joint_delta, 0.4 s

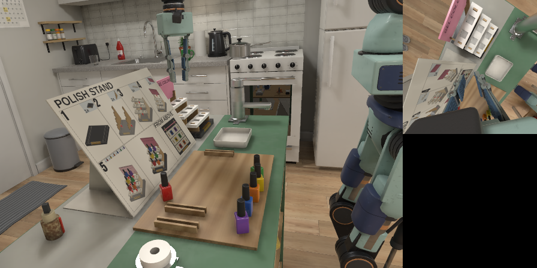R joints -12 43 -11 77 10 59 47, 623 63 239, 3 2 -100, -73 -68 -3, 29. Torso joints 442. Base. Camera 271 905 376, 31 -88 -35, -95 -30 -8

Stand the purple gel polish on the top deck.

R427454534612469436466500 B500500500
